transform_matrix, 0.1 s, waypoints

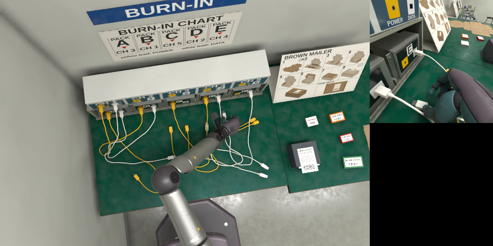R 645 -235 38, 52 1 -86, 3 -100 1, 14, tips 14 27 124, 15 68 125, 7 43 74, -10 40 66, -21 39 59. Base. Camera 363 34 1581, 18 -4 -98, -17 -99 0
matrix: 0.855 0.031 0.518 0.645 0.030 -0.999 0.011 -0.235 0.518 0.006 -0.855 0.038; gripper: 0.014; thumb: 0.014 0.027 0.124; index: 0.015 0.068 0.125; middle: 0.007 0.043 0.074; ring: -0.010 0.040 0.066; little: -0.021 0.039 0.059
base: 0.000 0.000 0.000

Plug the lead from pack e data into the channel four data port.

matrix: 0.855 0.031 0.518 0.653 0.030 -1.000 0.011 -0.228 0.518 0.006 -0.855 0.022; gripper: 0.013; index: 0.015 0.067 0.125; middle: 0.006 0.043 0.073; little: -0.022 0.040 0.059
base: 0.000 0.000 0.001
